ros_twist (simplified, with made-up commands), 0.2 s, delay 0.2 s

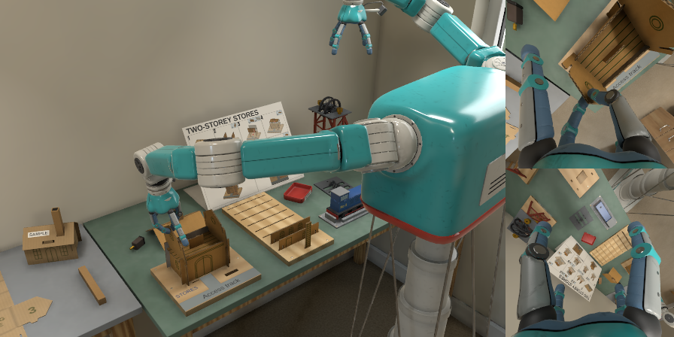R 446 -150 539, 0 0 -100, 0 100 0, 126, tips 0 -73 123, 72 0 123, 0 72 123, -72 0 123. L 469 529 179, -1 -11 -99, -10 -99 11, 0, tips 0 5 122, 86 0 117, 0 -7 123, -86 0 117. Base. Camera -500 1062 931, 67 -57 -47, -66 -75 -2

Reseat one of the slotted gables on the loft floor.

right_twist: {linear: {x: 0.000, y: 0.000, z: 0.000}, angular: {x: 0.00, y: 0.00, z: 0.00}}
right_gripper: {position: 0.126}
right_thumb: {thumb_x: 0.000, thumb_y: 0.000, thumb_z: 0.000}
right_index: {index_x: 0.000, index_y: 0.000, index_z: 0.000}
right_middle: {middle_x: 0.000, middle_y: 0.000, middle_z: 0.000}
right_ring: {ring_x: 0.000, ring_y: 0.000, ring_z: 0.000}
left_twist: {linear: {x: -0.002, y: -0.006, z: 0.001}, angular: {x: 0.10, y: -0.02, z: 0.00}}
left_gripper: {position: 0.000}
left_thumb: {thumb_x: 0.000, thumb_y: 0.000, thumb_z: 0.000}
left_index: {index_x: 0.000, index_y: 0.000, index_z: 0.000}
left_middle: {middle_x: 0.000, middle_y: 0.000, middle_z: 0.000}
left_ring: {ring_x: 0.000, ring_y: 0.000, ring_z: 0.000}
cmd_vel: {linear: {x: 0.000, y: 0.000}, angular: {z: 0.00}}
